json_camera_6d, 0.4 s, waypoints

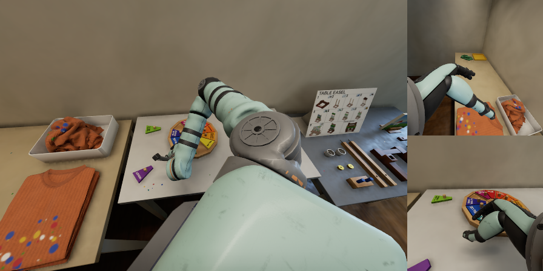R -161 79 645, -62 26 74, 40 -71 58, 19, tips 13 17 105, 13 62 106, 5 36 62. L -506 41 37, -20 -23 95, 97 -21 15, 81, tips 13 10 103, 18 -89 104, 3 -89 105. Base. Head -54 50. Camera 633, 4 -62 -78
{"right": {"position": [-0.161, 0.079, 0.645], "rotation": [-0.677, -0.652, -0.341, 0.397, -0.714, 0.577], "gripper": 0.019, "thumb": [0.013, 0.017, 0.105], "index": [0.013, 0.062, 0.106], "middle": [0.005, 0.036, 0.062]}, "left": {"position": [-0.506, 0.041, 0.037], "rotation": [-0.167, -0.951, -0.259, 0.966, -0.211, 0.150], "gripper": 0.081, "thumb": [0.013, 0.010, 0.103], "index": [0.018, -0.089, 0.104], "middle": [0.003, -0.089, 0.105]}, "base": [0.000, 0.000, 0.000], "head": [-0.947, 0.872]}

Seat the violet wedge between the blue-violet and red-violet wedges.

{"right": {"position": [-0.239, 0.128, 0.612], "rotation": [-0.722, -0.558, -0.409, 0.236, -0.754, 0.614], "gripper": 0.019, "thumb": [0.013, 0.017, 0.105], "index": [0.013, 0.061, 0.105], "middle": [0.005, 0.036, 0.063]}, "left": {"position": [-0.505, 0.041, 0.036], "rotation": [-0.166, -0.951, -0.260, 0.966, -0.210, 0.150], "gripper": 0.081, "thumb": [0.013, 0.010, 0.103], "index": [0.018, -0.089, 0.104], "middle": [0.003, -0.089, 0.105]}, "base": [0.000, 0.000, 0.000], "head": [-0.944, 0.871]}
